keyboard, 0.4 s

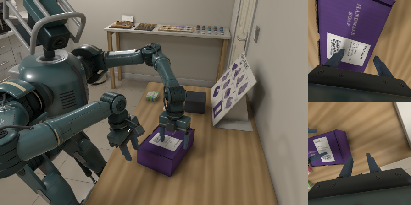R -66 560 632, 23 97 8, -46 18 -87, 40. L 87 613 753, 2 100 -2, 89 -3 -46, 88. Base. Camera 706, 1 50 87, 100 -1 0

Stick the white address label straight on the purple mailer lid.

L> a5 r20 w3 e1 x12
